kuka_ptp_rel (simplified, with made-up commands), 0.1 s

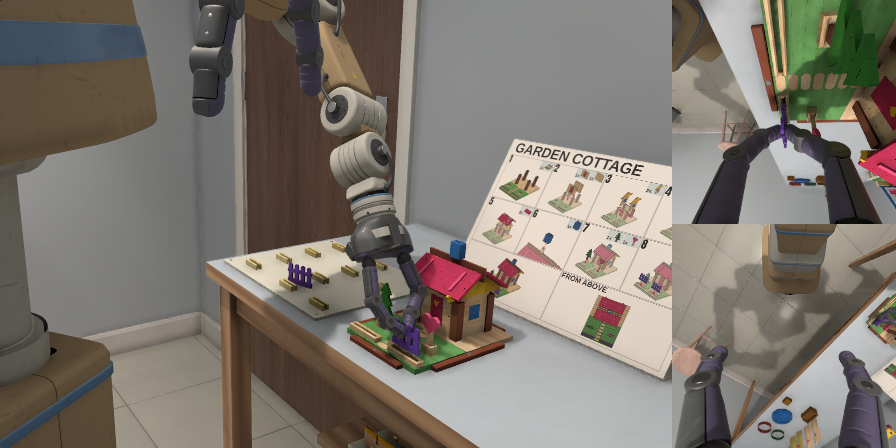R joints 131 -1 -108 93 -69 39 95, 346 -50 386, 0 0 -100, 0 100 0, 126, tips 0 -74 146, 0 74 147. L joints 56 69 -109 101 -10 -9 -19, 350 351 47, 40 -35 -85, 60 80 -5, 0, tips 0 7 145, 0 -7 146. Torso joints 626. Base. Camera 536 -445 417, -32 91 -28, 94 34 3

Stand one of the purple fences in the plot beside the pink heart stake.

L: PTP_REL {A1 -0.58, A2 -0.42, A3 -0.07, A4 -0.62, A5 0.62, A6 0.12, A7 -0.20}
